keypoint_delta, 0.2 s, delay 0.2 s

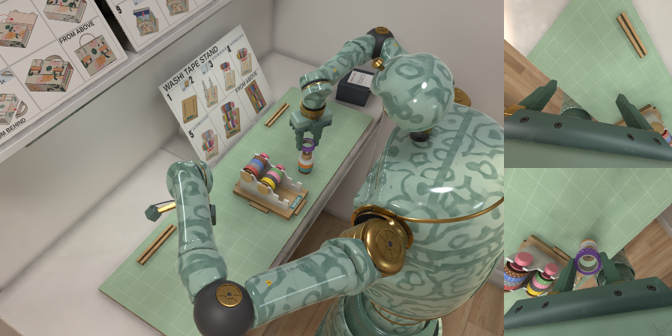R 168 922 963, 0 100 1, 93 0 36, 44. L -119 871 586, 0 100 -1, -4 1 100, 110. Base. Camera 1048, 0 73 68, 100 0 0

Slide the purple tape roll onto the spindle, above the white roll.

R502520498509501503490501496 L500500500 B500500500
